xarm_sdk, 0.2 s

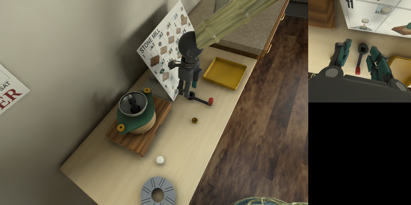R 742 -256 78, 0 0 -100, -2 -100 0, 54. Camera 526 183 675, 41 -41 -82, -80 -58 -12
arm.set_servo_cartesian([741.5, -255.9, 78.0, 179.8, -0.2, -1.1])
arm.set_gripper_position(411)

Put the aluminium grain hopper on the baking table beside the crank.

arm.set_servo_cartesian([763.0, -224.2, 113.0, 179.6, 0.0, -8.7])
arm.set_gripper_position(714)
